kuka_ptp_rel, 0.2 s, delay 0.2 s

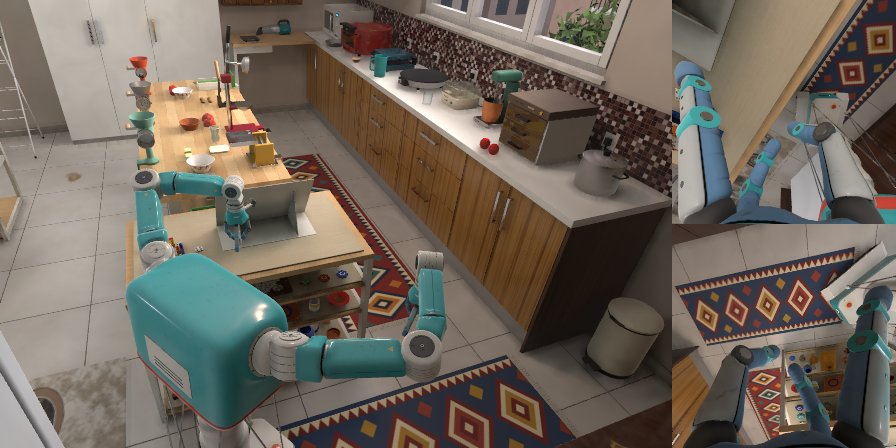R joints 75 78 -54 92 -83 100 119, 480 -393 201, 1 1 -100, -7 100 1, 17, tips 0 -16 123, 95 0 110, 0 15 123, -96 0 108. L joints 101 85 -83 118 -72 87 9, 396 335 201, 1 1 -100, 73 -69 0, 15, tips 0 14 123, 95 0 110, 0 -14 123, -96 0 109. Torso joints 344. Base. Camera -467 -779 1202, 66 50 -56, 63 -78 4

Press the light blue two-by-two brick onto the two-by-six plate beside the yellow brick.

L: PTP_REL {A1 -1.74, A2 5.98, A3 0.28, A4 0.30, A5 -0.07, A6 0.78, A7 -5.85}
L: GRIP(15.6)
